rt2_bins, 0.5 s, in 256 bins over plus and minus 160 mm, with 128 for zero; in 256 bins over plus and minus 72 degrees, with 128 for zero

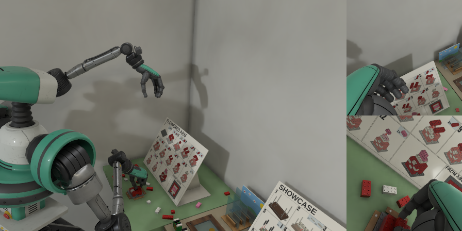R 450 -161 38, 2 2 -100, 86 -50 1, 4, tips 14 33 124, 16 58 125, 7 45 63, -10 43 56, -22 41 51. L 509 -197 500, -27 -22 -94, -82 57 10, 45, tips 15 -17 124, 21 -77 125, 4 -77 125, -13 -77 122, -28 -80 109. Base. Camera -427 -862 878, 79 47 -38, 52 -85 3

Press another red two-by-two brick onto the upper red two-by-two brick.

0 133 125 128 128 128 129 255 128 128 128 128 128 128 128 128 128 128 128 128 128 128 128 128 128 128 128 128 128 135 128 128 128 128 128 128 128 128 128 128 128 128 128 128 128 128 128 128
